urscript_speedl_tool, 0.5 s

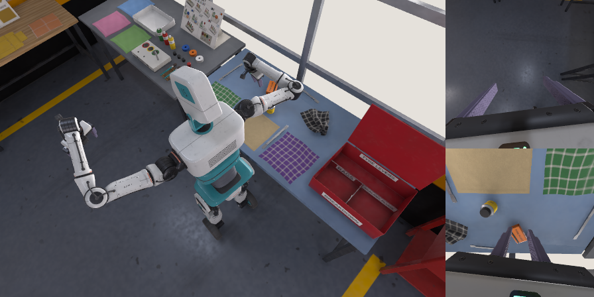R 124 1311 1205, 23 95 20, -59 -3 80, 42. L -754 1060 633, -32 93 19, 50 0 87, 128. Base. Camera 1489, -7 87 48, 100 8 0

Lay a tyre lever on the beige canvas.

speedl(in_tool([-0.079, -0.051, 0.034, 0.01, 0.02, 0.48]), a=5) # right
rq_move(171) # right
speedl(in_tool([0.000, 0.000, 0.000, 0.00, 0.00, 0.00]), a=5) # left
rq_move(0) # left
set_base([0.000, 0.000, 0.000])
